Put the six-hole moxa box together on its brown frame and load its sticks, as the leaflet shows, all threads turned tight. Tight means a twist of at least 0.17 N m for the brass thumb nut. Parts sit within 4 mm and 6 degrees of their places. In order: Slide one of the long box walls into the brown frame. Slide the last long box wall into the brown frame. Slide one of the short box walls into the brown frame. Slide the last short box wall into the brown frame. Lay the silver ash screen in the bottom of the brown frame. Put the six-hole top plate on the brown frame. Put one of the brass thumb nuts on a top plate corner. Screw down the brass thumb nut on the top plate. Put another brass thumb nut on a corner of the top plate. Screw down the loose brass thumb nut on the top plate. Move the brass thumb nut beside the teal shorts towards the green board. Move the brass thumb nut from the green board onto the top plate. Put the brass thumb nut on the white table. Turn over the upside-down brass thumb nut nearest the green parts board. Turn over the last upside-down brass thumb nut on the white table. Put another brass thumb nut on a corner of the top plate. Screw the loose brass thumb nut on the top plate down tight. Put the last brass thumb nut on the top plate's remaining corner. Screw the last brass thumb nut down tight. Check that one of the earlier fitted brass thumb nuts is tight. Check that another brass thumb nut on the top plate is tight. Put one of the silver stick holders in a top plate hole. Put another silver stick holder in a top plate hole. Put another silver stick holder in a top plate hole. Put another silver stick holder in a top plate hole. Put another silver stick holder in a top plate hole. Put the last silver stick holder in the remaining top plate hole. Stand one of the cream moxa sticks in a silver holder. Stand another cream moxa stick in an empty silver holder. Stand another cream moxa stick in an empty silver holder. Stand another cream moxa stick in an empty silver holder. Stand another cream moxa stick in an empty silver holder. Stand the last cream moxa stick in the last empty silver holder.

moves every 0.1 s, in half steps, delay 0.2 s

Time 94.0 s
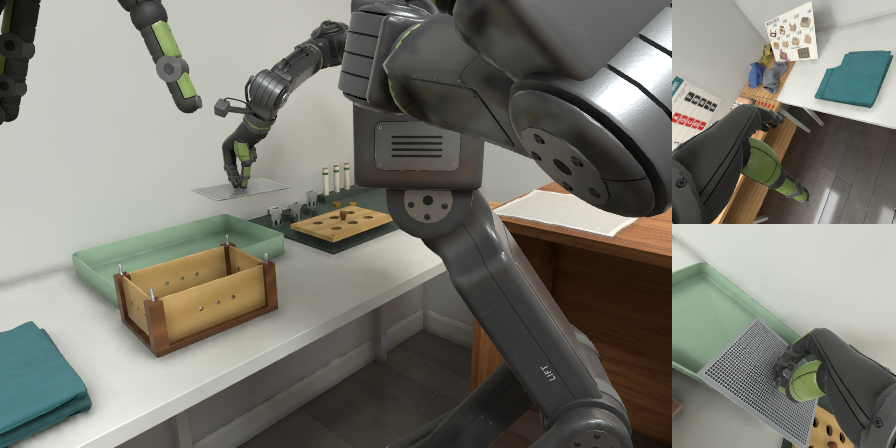C518 R441562510499600498428501569004t516537624i523553625m506558625r490543556l478542551e496491561 L457505332500600500599500511096t515512623i521394624m504394625r487393622l472396602e532507310

R481506398e414498406
R481504398e426508409
R483506397t499511497m500493496e435516403
R484510399e443518403
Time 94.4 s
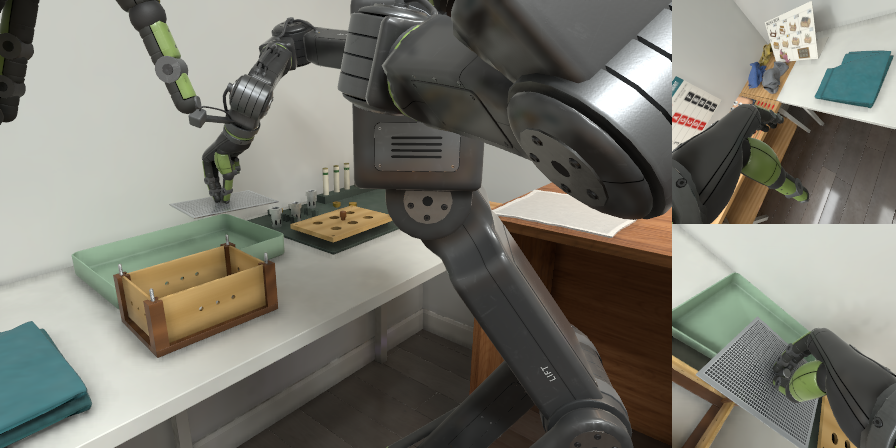C518 R437563486499600498428501570004t516537624i523553625m506558625r490543556l478542551e475490543 L457506332500600500599500511096t515512623i521394624m504394625r487393622l472396602e532507310

R486510398498500501500e452520397
R487512397e461520397
R488516399
R491522418
